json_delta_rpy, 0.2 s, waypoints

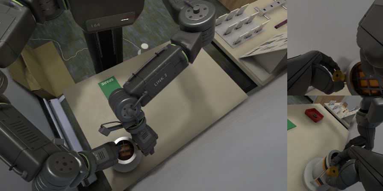R 575 -164 169, 0 0 -100, -13 99 0, 22, tips 13 22 104, 21 55 105, 5 58 105, -8 33 55, -18 32 50. L 594 -53 169, 0 0 -100, -93 -38 0, 21, tips 13 -22 104, 20 -56 106, 5 -54 105, -8 -34 55, -18 -32 50. Base. Camera 640 -125 722, -35 24 -90, 38 92 10

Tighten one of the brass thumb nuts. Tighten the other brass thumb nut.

{"right": {"position": {"x": -0.1, "y": 0.5, "z": -0.3}, "rotation": {"roll": -0.5, "pitch": -0.2, "yaw": -39.6}, "grip": 0.06, "thumb": {"thumb_x": 0.9, "thumb_y": 14.2, "thumb_z": -4.1}, "index": {"index_x": -1.4, "index_y": -7.7, "index_z": -2.6}, "middle": {"middle_x": 0.1, "middle_y": -8.7, "middle_z": -3.2}, "ring": {"ring_x": 0.0, "ring_y": 0.0, "ring_z": -3.4}, "little": {"little_x": 1.1, "little_y": 0.0, "little_z": -2.4}}, "left": {"position": {"x": 1.4, "y": 0.3, "z": -0.8}, "rotation": {"roll": -0.1, "pitch": 0.1, "yaw": -39.6}, "grip": 0.05, "thumb": {"thumb_x": 1.0, "thumb_y": -17.9, "thumb_z": -5.3}, "index": {"index_x": -1.3, "index_y": 10.6, "index_z": -2.4}, "middle": {"middle_x": -0.2, "middle_y": 8.0, "middle_z": -2.6}, "ring": {"ring_x": 0.0, "ring_y": 0.0, "ring_z": -3.3}, "little": {"little_x": 0.9, "little_y": 0.0, "little_z": -3.1}}, "base": {"forward": -0.3, "left": 0.2, "turn_left": 0.0}}
